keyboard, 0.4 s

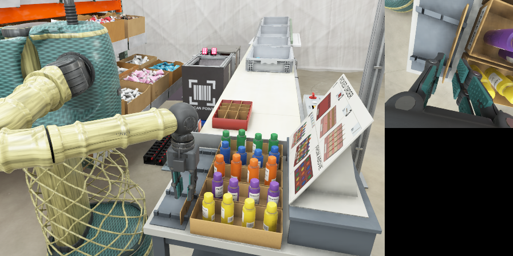R -35 537 744, 0 100 1, 96 0 -26, 26. Base. Camera 631, -1 41 91, 100 2 0

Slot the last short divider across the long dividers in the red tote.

> f2
